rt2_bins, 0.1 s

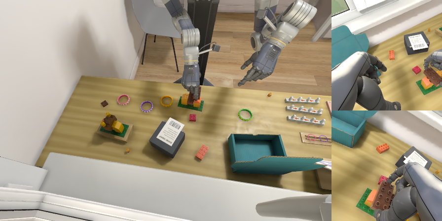R 390 16 871, 1 21 -98, 100 -4 0, 39, tips 15 9 124, 15 83 125, 6 45 63, -10 42 56, -22 42 51. L 389 178 1002, -7 -40 -91, -99 17 0, 48, tips 15 -4 124, 15 -90 126, 6 -44 74, -10 -40 66, -21 -39 60. Base. Camera 869 -10 1521, -48 -14 -87, -16 98 -7

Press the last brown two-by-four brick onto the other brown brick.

0 129 124 124 129 128 125 190 128 128 128 128 128 128 128 128 128 128 128 128 128 128 128 128 128 128 128 128 128 128 128 128 128 128 128 128 128 128 128 128 128 128 128 128 128 128 128 128
